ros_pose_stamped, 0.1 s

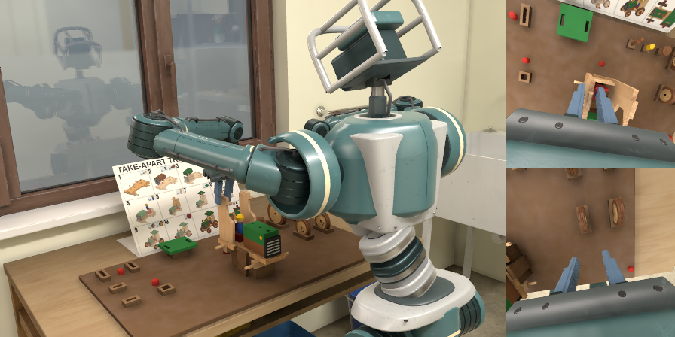R 398 -153 159, 2 0 -100, 4 -100 0, 40. L 450 151 208, 24 0 -97, 1 -100 0, 20. Base. Camera -710 852 640, 79 -55 -25, -58 -81 -4
right_pose: {position: {x: 0.3979, y: -0.1533, z: 0.1593}, orientation: {x: -1.000, y: -0.019, z: -0.008, w: 0.000}}
right_gripper: {position: 0.0401}
left_pose: {position: {x: 0.4497, y: 0.1507, z: 0.2083}, orientation: {x: -0.992, y: -0.003, z: -0.122, w: 0.000}}
left_gripper: {position: 0.0203}
base: {forward: 0.0000, left: 0.0000, turn_left: 0.000}

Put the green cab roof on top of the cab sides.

right_pose: {position: {x: 0.4344, y: -0.1206, z: 0.1493}, orientation: {x: -0.998, y: -0.058, z: -0.017, w: 0.003}}
right_gripper: {position: 0.0324}
left_pose: {position: {x: 0.4580, y: 0.1544, z: 0.2363}, orientation: {x: -0.993, y: -0.003, z: -0.122, w: 0.001}}
left_gripper: {position: 0.0603}
base: {forward: -0.0003, left: 0.0002, turn_left: 0.000}
